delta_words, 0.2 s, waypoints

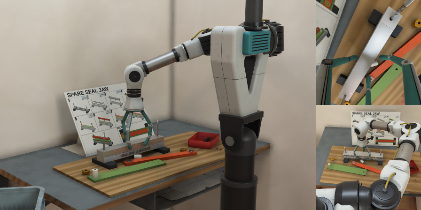R -99 600 1940, -1 100 -1, 67 -1 -74, 79, tips 0 -47 199, 40 23 199, -40 23 200. Base. Camera 674, 0 22 98, 100 0 0

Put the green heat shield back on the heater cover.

R up 28 near 1 tipaway 0 open 10t500496500i505503500m496503500 B500500500
